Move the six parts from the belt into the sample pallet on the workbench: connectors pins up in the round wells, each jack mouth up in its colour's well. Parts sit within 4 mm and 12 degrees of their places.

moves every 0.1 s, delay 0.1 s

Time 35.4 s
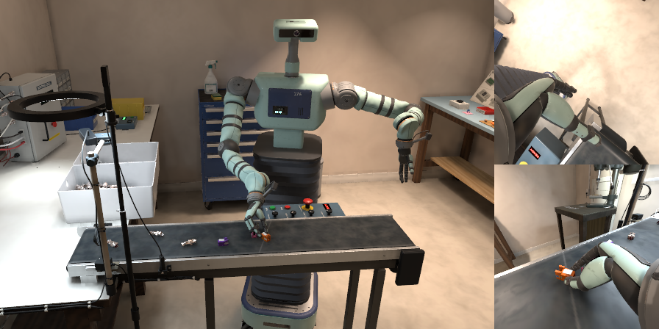C523 R511689551547570445425499434006t513525605i513551607m505537563e478655658 L653663612501573431492432428080t513510603i518411604m503411605e678622689

Rt501516494
Rt502517494i503485494m500500497
R500499501
R500496501t502516495m500500497
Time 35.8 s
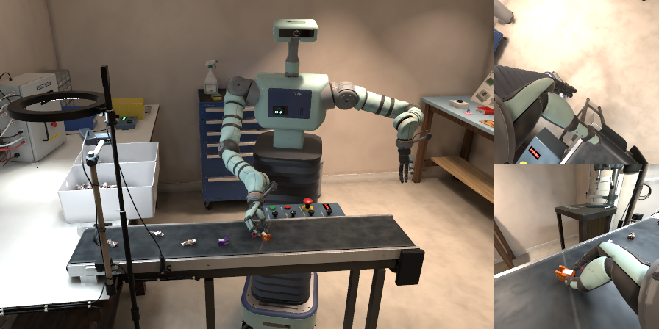C523 R511689551547570445425499434005t513526604i514550605m505537560e478655658 L653663611501573431492432427080t513510603i518411604m503411605e678622689

R499490501
R496483502t501511497i500489496m500500497e492498499
R488477504498498500500t501507499i500492498e483498501
R478473505496496501500m500500498e475499505
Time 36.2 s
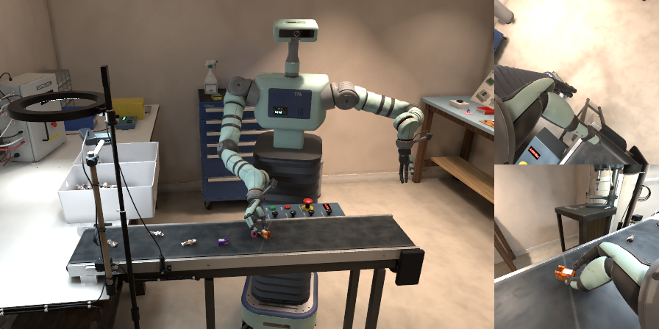C523 R510684551547569446425499434005t513526604i513550605m505537557e473654658 L653663611501573431492432427080t513510603i518411604m503411605e678622689

R466473509495494503500t501509498m500500498e464499510
R455475512495493505500t502511497i502490497m500500498e456497515
R449478514495494506500t502513496i502489496m500500498e454494518
R448481516495495506500t502514495i502487495e454490520
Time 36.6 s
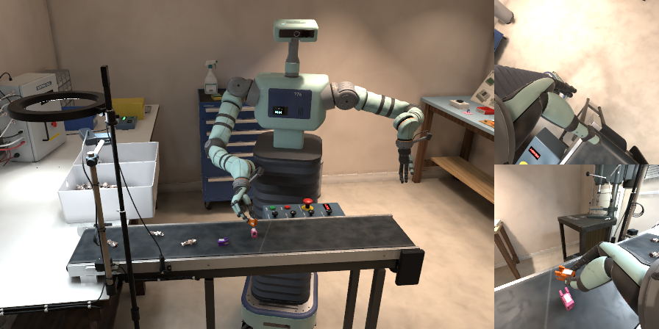C523 R497675554548568445430491429006t513525605i513550606m505537555e461654662 L653663611501573431492432427080t513510603i518411604m503411605e678622689

R448483517496496507500t502515495i502485494
R448484518497497508500t502516495i502484494m500501499
R448484518497498509500
R448483518497499510500e465481522
